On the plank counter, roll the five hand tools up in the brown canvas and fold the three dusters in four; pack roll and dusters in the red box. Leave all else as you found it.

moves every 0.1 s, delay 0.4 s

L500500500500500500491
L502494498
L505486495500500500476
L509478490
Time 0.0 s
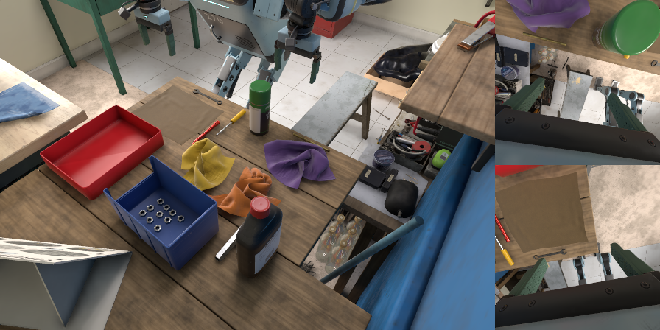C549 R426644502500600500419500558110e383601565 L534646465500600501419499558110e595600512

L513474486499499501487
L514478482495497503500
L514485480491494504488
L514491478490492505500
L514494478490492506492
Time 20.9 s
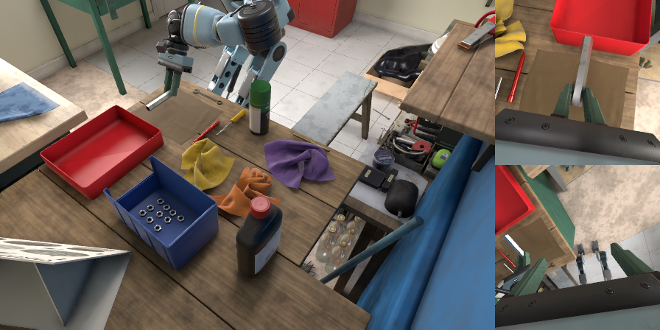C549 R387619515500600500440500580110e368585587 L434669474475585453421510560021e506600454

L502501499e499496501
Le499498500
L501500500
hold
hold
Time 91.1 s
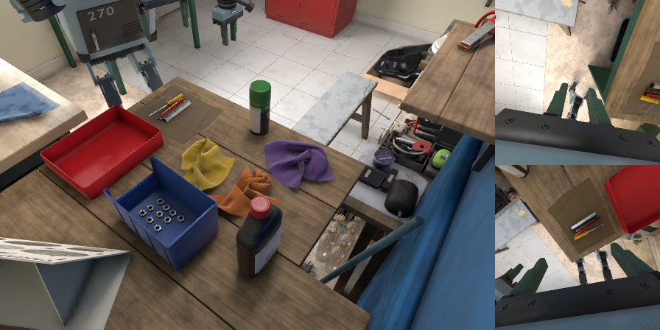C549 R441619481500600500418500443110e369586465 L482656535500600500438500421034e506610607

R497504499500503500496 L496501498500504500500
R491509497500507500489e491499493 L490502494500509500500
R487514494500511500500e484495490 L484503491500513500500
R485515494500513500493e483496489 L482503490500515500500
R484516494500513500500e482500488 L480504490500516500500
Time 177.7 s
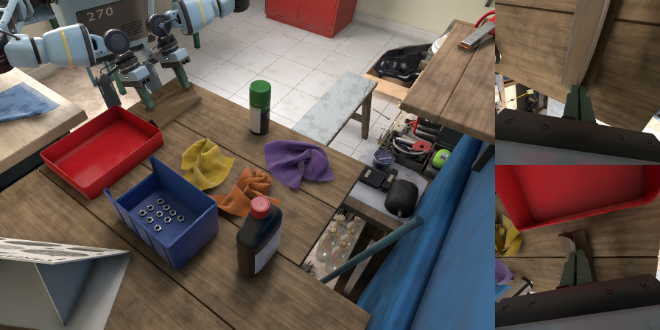C549 R417676466531592476427540555002e333611445 L444678496532592476427540556002e489620554

R499505501498500498500 L498504501499500498500
hold
R500501500
hold
hold
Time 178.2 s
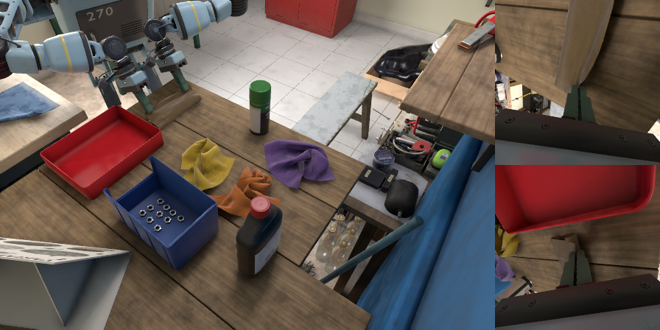C549 R415682467537588472429547553002e330615445 L442682497537588472430547554002e487623552

R499501501 L500500501
R499502501 L499501501499499500500
R498502501 L498501502
R498503501500500499500 L497501503500500499500
R498503501 L497501502500500499500
R499503501499501499500 L497502502499500499500
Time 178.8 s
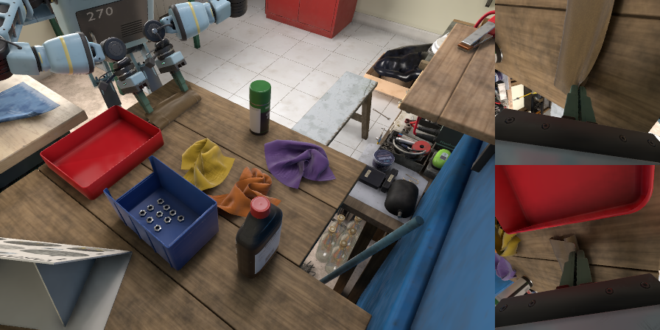C549 R415682468538588471430548553002e330616445 L441682498538588471430548554002e487623552

R499503501499501499500 L497502502
R499503501 L497502502499500499500
R499503500500500499500 L497502502
R499503500499500499500 L498503502
R499503500499500499500 L498503501499499499500
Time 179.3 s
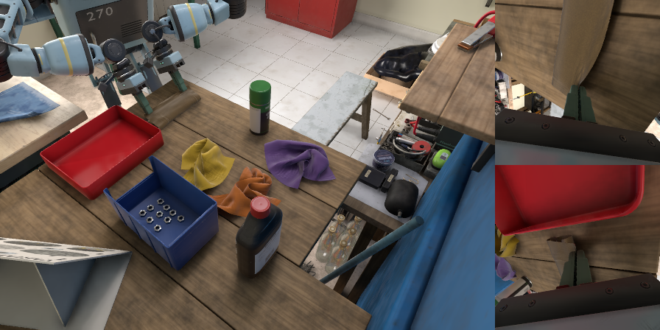C549 R414684468539587470431549553002e329617446 L440683499539587470431549553002e486625551

R500503500 L498503501
R500503500500500499500 L498503501500500499500e499499497
R500502500499500499500 L499503502
L499502501
R500501500 L499501501499500499500
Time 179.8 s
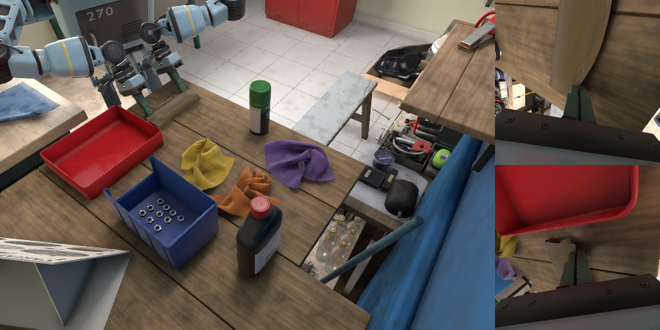C549 R414685469540586469432551552002e329618446 L439684499541586469431551551002e485626550

hold
L500500500500500500500
hold
hold
hold
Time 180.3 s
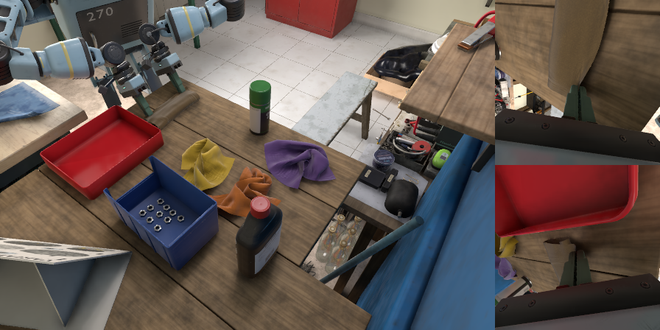C549 R414687469541586468432552552002e329620446 L438685500542585468432553551002e485626549

L500502500501500501500
R501501500501499501500 L500503500502500502500
R502502499502499502500 L501503500502500503500
R502502499502500503500 L501503499502501503500
R502501499502500503500 L502502498502501502500
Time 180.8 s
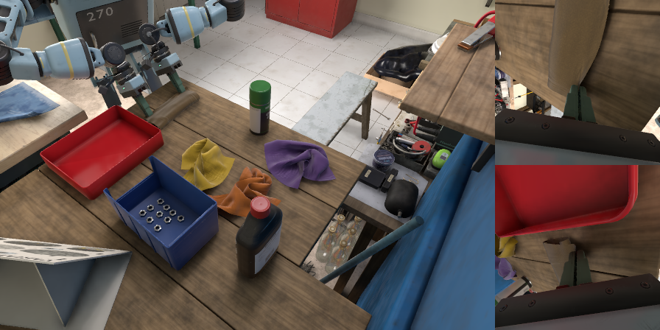C549 R414687469541586468432552552002e329620446 L438685500541585468432552551002e485626549

R503500498 L503501498502500501500
R503500498501500501500 L503501498501500501500
R503501498501500501500 L502501498501500502500
R503501498501500501500 L502501498
R503500498501500501500 L503501498
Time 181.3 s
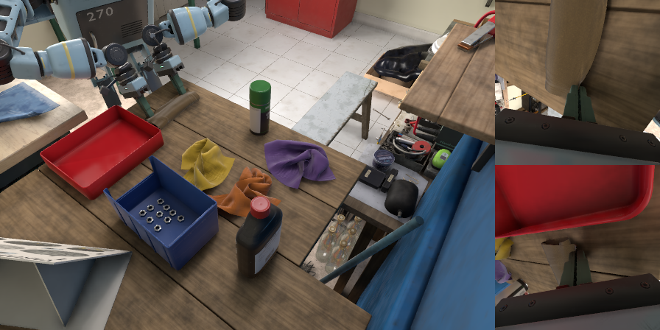C549 R415687468538588471430547553002e330619446 L439687499538588472430547554002e486626551

R503500498501500501500 L503501498501500501500
R502500498501500501500
R502500498 L502500499
R501500498500500501500 L502500499500500501500
hold
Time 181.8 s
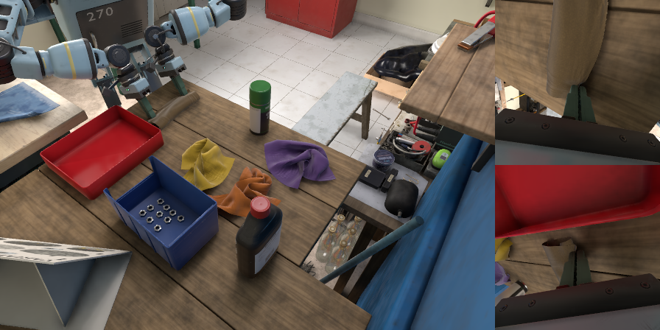C549 R417687467536589473429545554002e331618446 L440687498536589473429545554002e486626552

hold
R500500500
hold
hold
hold
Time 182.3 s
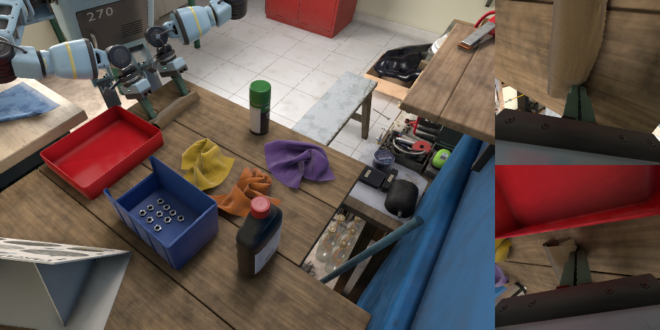C549 R417687466535590474428544554002e332618446 L441687498534590473428543555002e487626553

hold
hold
hold
hold
hold
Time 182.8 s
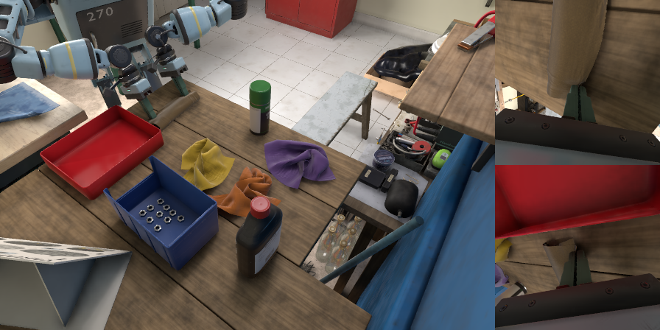C549 R417687466535590474428544554002e332618446 L441687498534590473428543555002e487626553

hold
hold
hold
R499501501500500500507 L499501501500500500506
R498501501500500500511 L498501501500500500511
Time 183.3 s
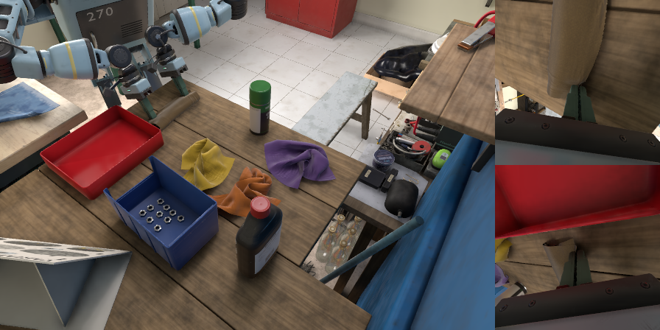C549 R417687466535590474428544554002e332618446 L441687498534590473428543555002e487626553

R498501502 L497501502
R497501502 L496502503
R497500503 L496501503
R497499502 L496500503
R498499501
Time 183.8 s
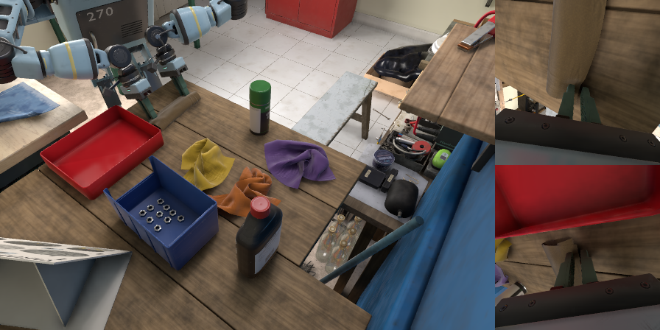C549 R417688467535590474428544554012e332618446 L441687498535590473428544554012e487626553

L498500501
hold
hold
R500500500
R499498501500500500503e500495499 L500498500500500500503
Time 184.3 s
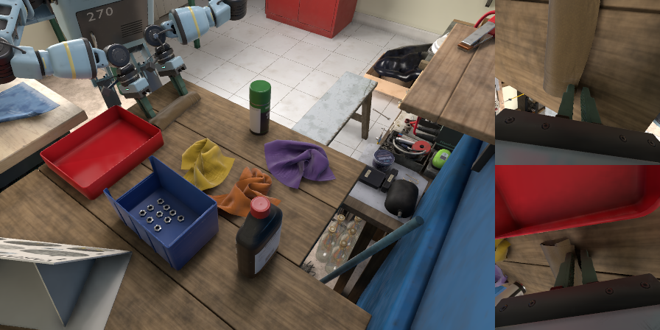C549 R416687467535590474428544554013e331618446 L439687499535590473428544555013e487626552

R497488502 L498489502
R497478503501500501513 L498478505501500501516
R499473503504501505500 L502472511505500505500
R503473503507500510511 L509473515507500509527e517482519
R508478503508500511500 L514481516504501512500e522486531
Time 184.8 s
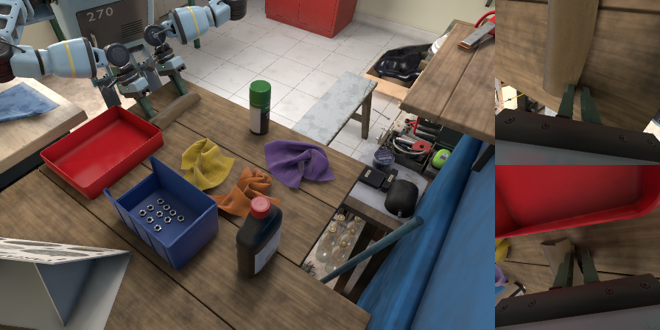C549 R415686468535590474428544554016e331618446 L439687499534590474428543555013e487626552

R510485503507500509509 L516489514500502514510
R511491503506500507500 L517497513498503515500
R511493503505500506510 L517500512496503514509
R512495503505500506500 L518502512494503514500
R512496504505500507508 L518502511494503515510
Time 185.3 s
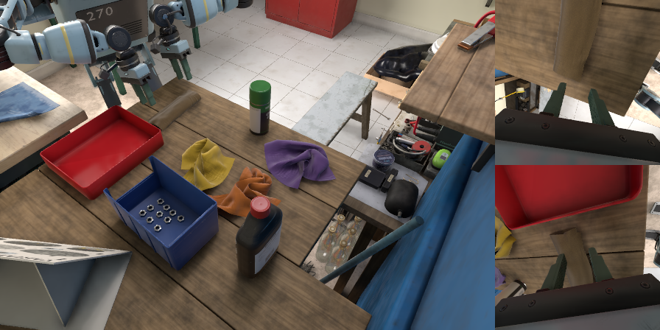C549 R417674469523596483424529558046e335608446 L443674506521596479424529558047e493619560

R512497505505500506500 L518504511494504515500
R513498506504500505506 L517507510494504514509
R515500509503500505500 L516510508493505513500
R516501511503500505504 L516512506493505513507
R515502511503500504500 L515512506493504512500
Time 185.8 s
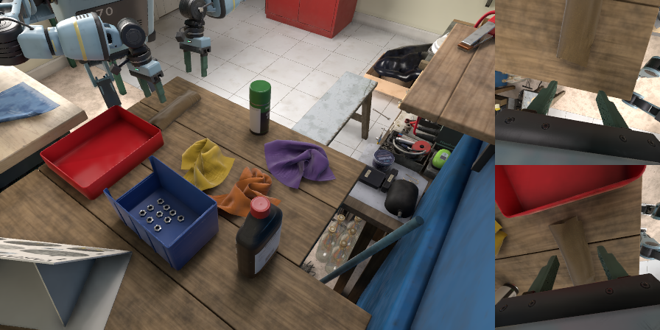C549 R423671471511599492421513560067e344606448 L452674512493595471421513561069e503620587

R512502509503500503500 L513511505494504510503
R509501507502500502500 L509509503496503507500
R506501505501500502500 L506506502497502505500
R503500503
R501500501500500500503
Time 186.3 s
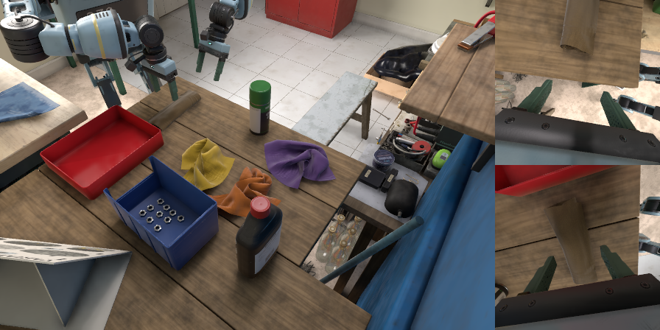C549 R431671476502600499421503561077e356607453 L460680516468586461425502566088e503621609

hold
hold
hold
hold
R501506499500500500505
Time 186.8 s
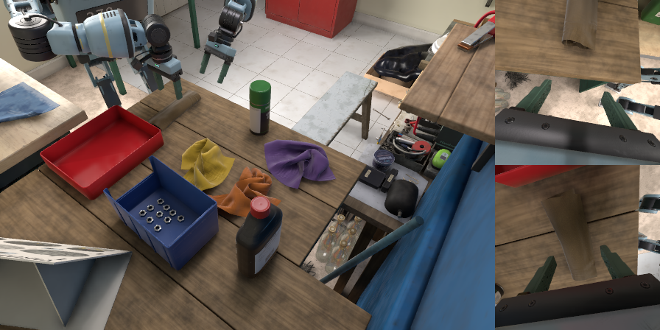C549 R433671478500600500420500561080e360608455 L463682517462583459427500568088e503622613

R501512499500500500513
R501517500
R502520500
R501522499
R500521499
R500519500
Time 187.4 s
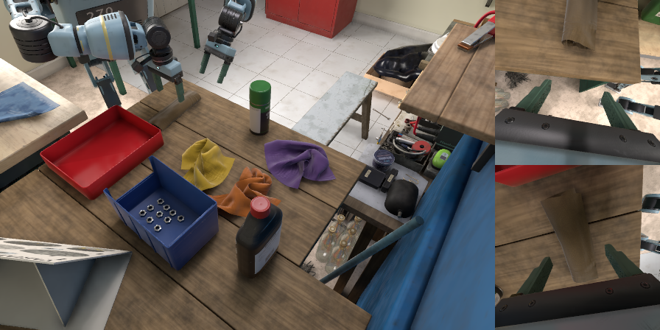C549 R433673477500600500420500561093e360609455 L463682517462583459427500568088e503622613

R500517500
R501513500
R501508500500500500500
R500504500
hold
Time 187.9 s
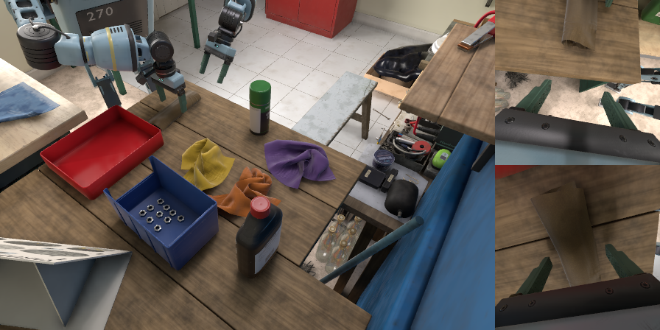C549 R434684477500600500420500561093e361615456 L463682517462583459427500568088e503622613

hold
R500500500500500500495
hold
R500500500500500500495
hold
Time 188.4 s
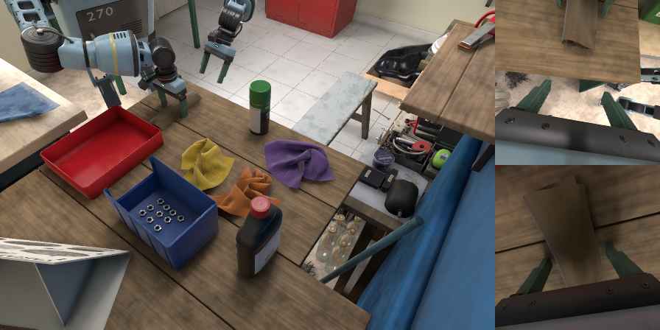C549 R434688477500600500420500560093e361617457 L463682517462583459427500568088e503622613

R500500500500500500495
hold
R500500500500500500495
hold
R500500500500500500495
